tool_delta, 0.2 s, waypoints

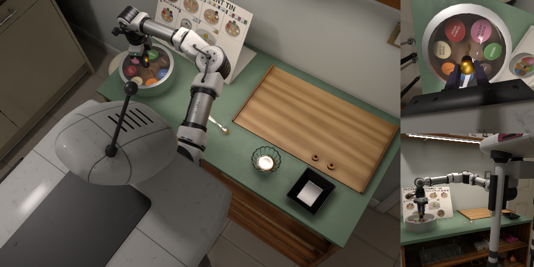R -319 1198 919, 1 100 0, 15 0 99, 31. Base. Camera 1312, -8 89 44, 100 9 0

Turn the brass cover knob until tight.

R500499500500500500488 B500500500
